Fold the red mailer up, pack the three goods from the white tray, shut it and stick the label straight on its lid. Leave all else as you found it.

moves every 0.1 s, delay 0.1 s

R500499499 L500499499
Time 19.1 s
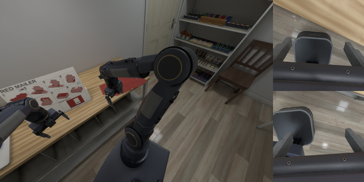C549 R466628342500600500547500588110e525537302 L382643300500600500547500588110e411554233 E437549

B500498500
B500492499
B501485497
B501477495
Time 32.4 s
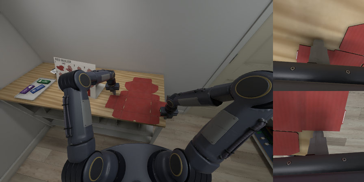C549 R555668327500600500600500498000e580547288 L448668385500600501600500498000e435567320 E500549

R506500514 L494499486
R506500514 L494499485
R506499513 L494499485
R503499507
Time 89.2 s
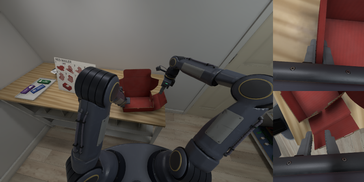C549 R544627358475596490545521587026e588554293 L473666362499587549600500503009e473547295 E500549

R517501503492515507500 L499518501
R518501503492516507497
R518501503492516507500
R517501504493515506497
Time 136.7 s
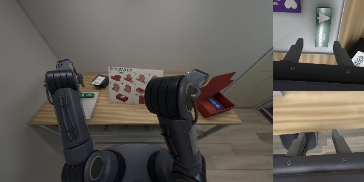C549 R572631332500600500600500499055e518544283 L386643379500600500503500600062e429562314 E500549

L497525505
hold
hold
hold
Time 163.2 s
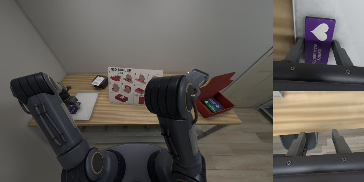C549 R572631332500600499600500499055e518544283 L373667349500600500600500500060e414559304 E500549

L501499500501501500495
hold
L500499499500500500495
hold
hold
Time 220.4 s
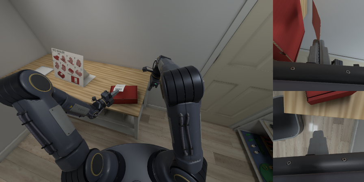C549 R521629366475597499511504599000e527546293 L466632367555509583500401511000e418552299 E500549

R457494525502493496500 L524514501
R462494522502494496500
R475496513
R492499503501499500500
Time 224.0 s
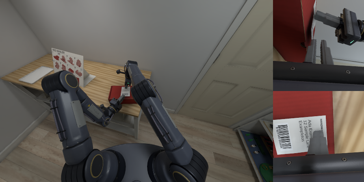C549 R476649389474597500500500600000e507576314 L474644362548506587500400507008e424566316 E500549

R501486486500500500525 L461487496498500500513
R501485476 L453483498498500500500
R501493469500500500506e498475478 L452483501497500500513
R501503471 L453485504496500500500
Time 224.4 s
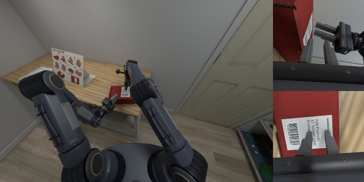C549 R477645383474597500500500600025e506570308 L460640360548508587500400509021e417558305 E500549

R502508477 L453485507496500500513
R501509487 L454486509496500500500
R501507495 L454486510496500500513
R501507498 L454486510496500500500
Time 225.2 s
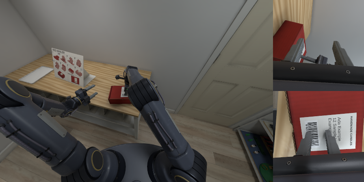C549 R477650374474597501500499600028e505564302 L422629368549518586500402521060e410549285 E500549

L502499500500500500500
hold
hold
hold
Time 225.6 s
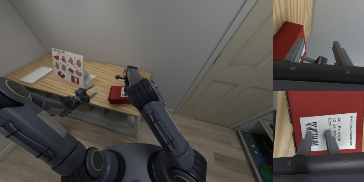C549 R477649374474597501500499600027e505564301 L422628368548518586500402521060e410548285 E500549

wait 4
R504483499499500499511
R509464498499500499522 L501499499
R524461496500500499500
R540474494500500499532
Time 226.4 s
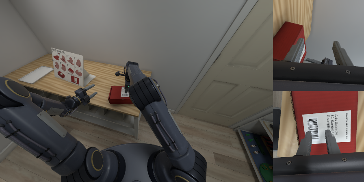C549 R479640373475597500500500600032e506561299 L422628368548518586500402521060e411548285 E500549

R550483494500500499500
R551487494500500499516
R552488494500500498500e524485497
R551489494500500498511e524487497
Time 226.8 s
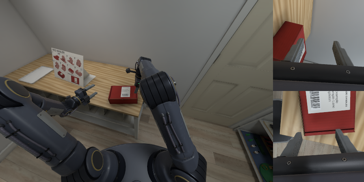C549 R500633371477597500500500600069e515553296 L422628368548518586500402521060e410548285 E500549

R552489494e522489497
R549489494499500498500e512493498
R530493496e502498500
R510497498e498501500
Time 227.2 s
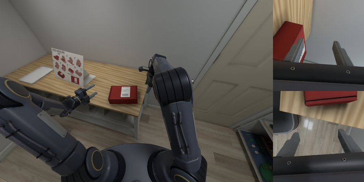C549 R521629368479598500500500600080e523548294 L422628368548518586500402521060e410548285 E500549

R501499499500500500500
hold
hold
R500500499
hold
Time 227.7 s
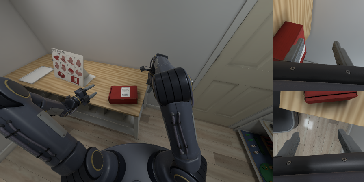C549 R521628368479598500500500600080e523548294 L422628368548518586500402521060e410548285 E500549

hold
hold
hold
hold
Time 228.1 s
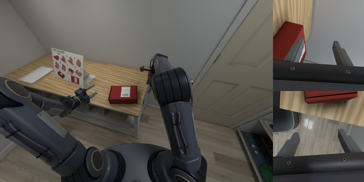C549 R521628368479598500500500600080e523548294 L422628368548518586500402521060e410548285 E500549

hold
hold
hold
hold
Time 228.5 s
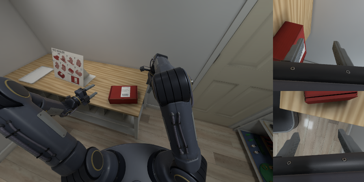C549 R521628368479598500500500600080e523548294 L422628368548518586500402521060e410548285 E500549

done
